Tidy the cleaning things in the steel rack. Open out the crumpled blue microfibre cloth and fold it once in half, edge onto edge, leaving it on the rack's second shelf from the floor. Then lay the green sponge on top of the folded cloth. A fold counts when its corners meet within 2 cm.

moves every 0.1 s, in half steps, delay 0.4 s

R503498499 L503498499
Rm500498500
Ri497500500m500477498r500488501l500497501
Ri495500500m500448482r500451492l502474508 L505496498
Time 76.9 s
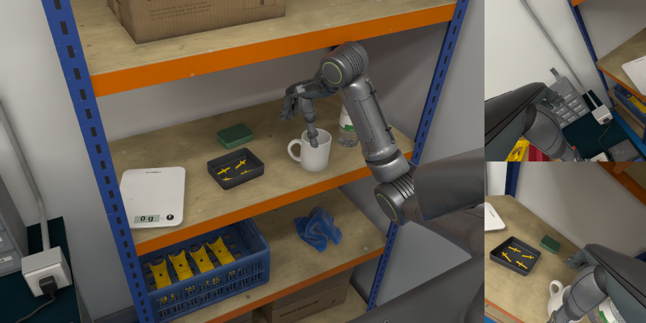C538 R531646472500600500455500589114t518487647i525624648m505625649r485625645l467623622e587659421 L366620378500600500545500411114t518513647i525376648m505376649r485375645l467377622e383626296

Ri494500499m502436454r502430465l507437495 L505496498
Rm503453449r503440437l509428462
Rm502480463r503472444l505455445
Rl502487455
Rm500498492l500502484
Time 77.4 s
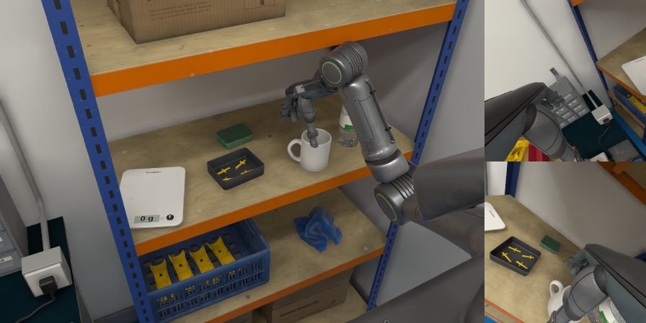C538 R531646472500600500455500589092t518487647i520622649m505572630r485576635l469593630e587659421 L366620378500600500545500411114t518513647i525376648m505376649r485375645l467377622e383626296

Rm500500495r500500498l501500497
Rl501500498 Lm500502500
Li498500500m500523498r500513501l500503501
Li495500500m500552482r500549492l502526508
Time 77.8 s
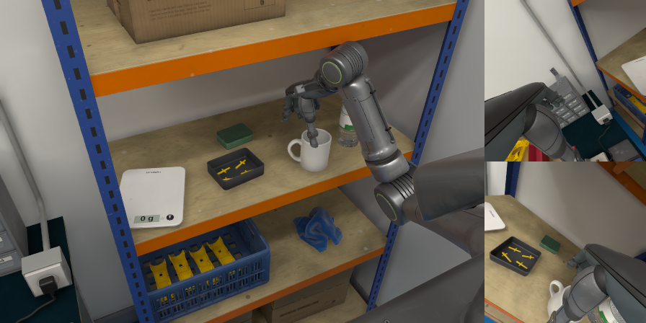C538 R531646472500600500455500589081t518487647i519619649m507552592r488548580l474547574e587659421 L366620378500600500545500411114t518513647i525376648m505376649r485375645l467377622e383626296

Rl500500498 Li494500499m502564454r502570465l507563495
Li495500499m503547449r503560437l509572462
Lm502520464r503528444l505545445
Ll502513455
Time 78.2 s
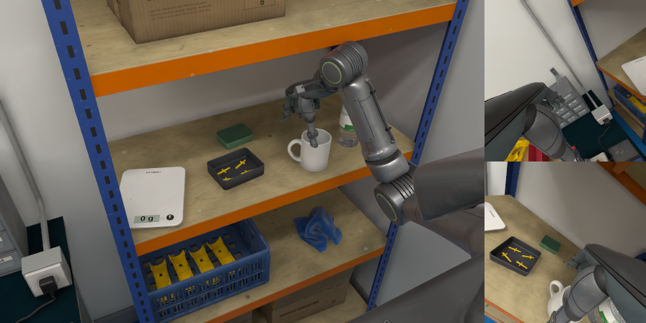C538 R531646472500600500455500589081t518487647i519619649m507552589r488548579l475547572e587659421 L366619378500600500545500411106t518513647i523376648m505402646r485394645l467385626e383626296

Lm500502492l500498484
Rt500504501i499501500 Li500502501m500500494r500500498l501500494
R508498497502498505500t500507501i499498500 L519496496502504501500t500497501i500510502
R514496492506496511500t500510501i500494500 L543492495501508503500t500493501i500513502
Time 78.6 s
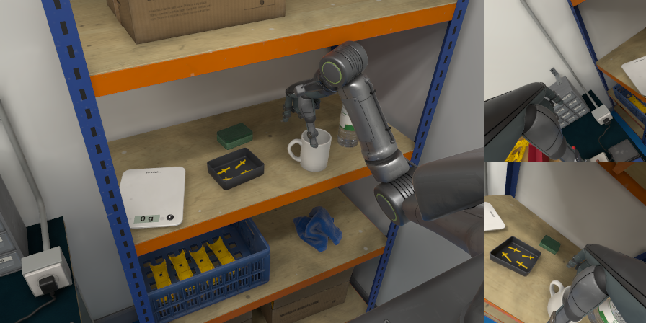C538 R531646472500600500455500589081t518487647i519619649m507552589r488548579l474547571e587659421 L366619378500600500545500411083t518513647i518376647m507448594r488452581l474454577e383626296

R524494481509492521500t500510500i500491500 L576486491503514503500t500490501i500514501
R537490469513488528500t500510500i500490500 L603482488505520504500t500489500i500511500l500500499
R552490449512488530500t500510500i500490500 L623482485507526505500t500490500i500511500
R561492429509490527500t500511500i500490500 L631482482507528505500t500490500i500511500
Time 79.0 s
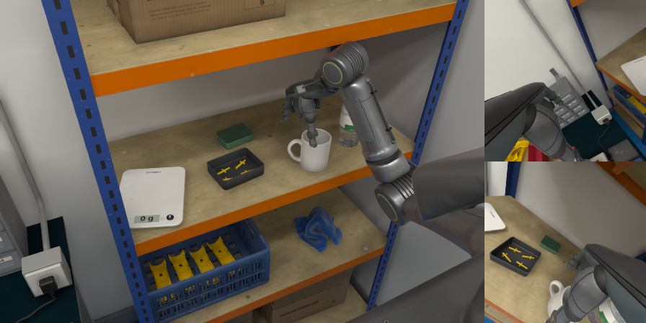C538 R532646472498600501454498589072t518494648i518616650m507552589r488548579l474547571e589659421 L368619378500600500543500410075t518510648i518385649m507448589r488452579l475454572e383626296

R567496416501494520500t500511500i500490500 L634482481509528504500t500489500i500511500
R566500412498496512500t500511500i500490500 L634484481510528502500t500489500i500504500
R564506411493498506500t500510500i500490500 L635484483512530502500t500489500i500504500
R562512412491502501500t500502500i500497500 L634486485515530501500t500498500i500505500
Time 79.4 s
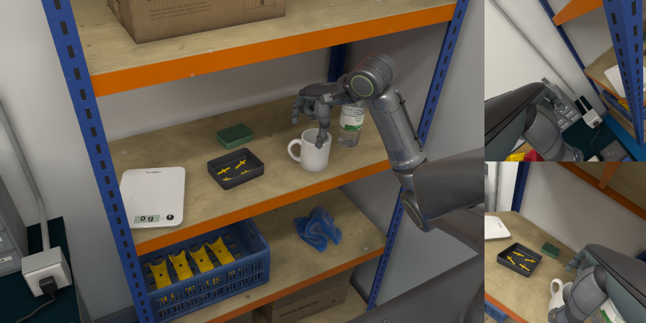C538 R538645465482598508450484585053t518507648i518603650m507552589r488548579l474547571e608664419 L387617376496600504530505405055t518496648i518400649m507448589r488452579l474454571e383628295

R560522416485504499500t500513498i501486498m500500497r500501497l500500498 L635486490517532500500t500489499i501517498m500500497r500499497l501500498
R559530420482504495500t500499500i500498500m501500500r500500499l501500500 L636486492518532498500t500499500i500501500m501500500r500499500l501500500
R553536428481504495500t500502500 L633486500519534496500m500500501r500500501
R544534442482504495500m500500502r500500502 L631484510521534495500t500501500l500500501
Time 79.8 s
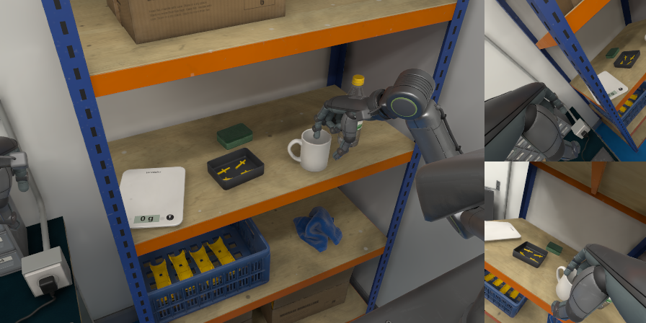C538 R549646450476597507450482585036t518519648i518592650m507552589r488548579l474547571e628665415 L410614374495599512514513402039t518484648i518407650m507448589r488452579l474454571e384628297

R530526460486502497500r500500501 L628484519524536492500i500497500
R517514479 L626482529526536489500
L621482536527536487500
R501500496498500499500 L617478541529536486500
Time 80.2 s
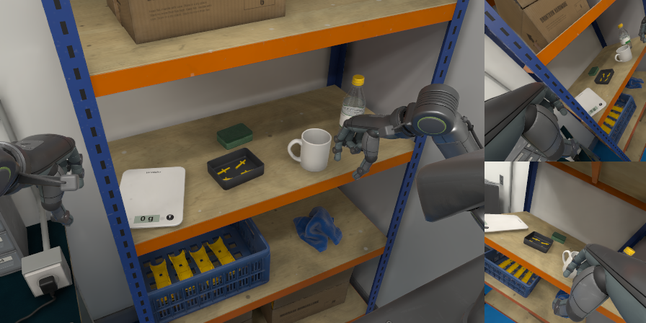C538 R558651437478598498453491588032t518521648i518589650m508552589r488548578l475547571e640664411 L433612375499597524495524403036t518482648i518409649m507448589r488452579l475454571e387631305

R501498498 L615478542529534486500
L613476541530532484500
L612476539530532484500
L612476539532530482500
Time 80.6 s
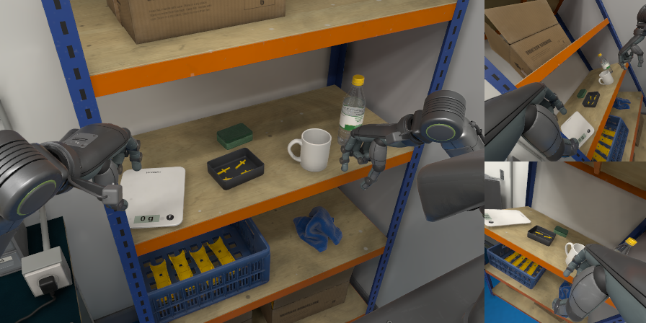C538 R560653435479598495453495588032t518521648i518590650m507552589r488548579l475547571e643664410 L455609381511592538477540411035t518481648i518408649m507448589r488452579l475454571e396638320

L610476536533528481500
L612474532535526481500
L611472528535524481500
L608472525533522481500
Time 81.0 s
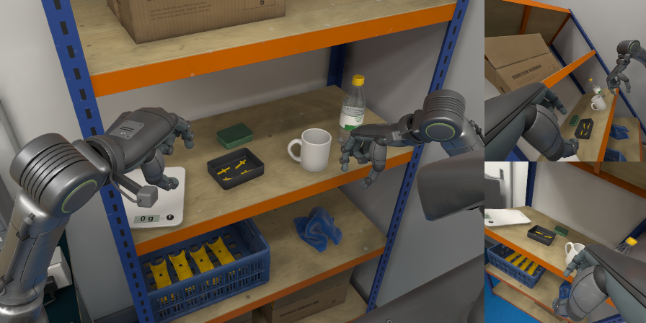C538 R560653435479598494453495588032t518521648i518590650m507552589r488548579l475547571e643664410 L475605390528582550465557426035t518481648i518408649m507448589r488452579l475454571e411650335

L596474518529518481500
L577476512525514484500
L549482506517508489500
L523490500
